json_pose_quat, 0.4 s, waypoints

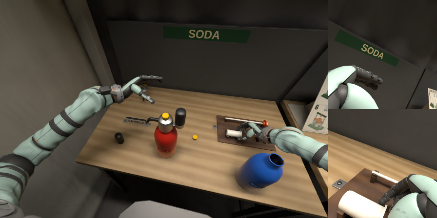R 542 -252 35, -1 50 -87, 100 1 0, 24, tips 13 14 104, 13 65 105, 5 37 62. L 475 126 308, -2 -98 -21, -98 6 -20, 81, tips 13 10 103, 18 -89 104, 3 -89 105. Base. Head 12 43. Camera 122 17 620, 65 15 -75, 21 -98 -2
{"right": {"position": [0.542, -0.252, 0.035], "rotation": [0.185, -0.680, -0.686, -0.182], "gripper": 0.024, "thumb": [0.013, 0.014, 0.104], "index": [0.013, 0.065, 0.105], "middle": [0.005, 0.037, 0.062]}, "left": {"position": [0.475, 0.126, 0.308], "rotation": [0.401, 0.484, -0.609, 0.485], "gripper": 0.081, "thumb": [0.013, 0.010, 0.103], "index": [0.018, -0.089, 0.104], "middle": [0.003, -0.089, 0.105]}, "base": [0.000, 0.000, 0.000], "head": [0.211, 0.751]}

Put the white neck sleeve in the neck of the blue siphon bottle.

{"right": {"position": [0.541, -0.252, 0.035], "rotation": [0.184, -0.680, -0.686, -0.182], "gripper": 0.017, "thumb": [0.013, 0.019, 0.104], "index": [0.013, 0.060, 0.105], "middle": [0.005, 0.036, 0.062]}, "head": [0.208, 0.752]}
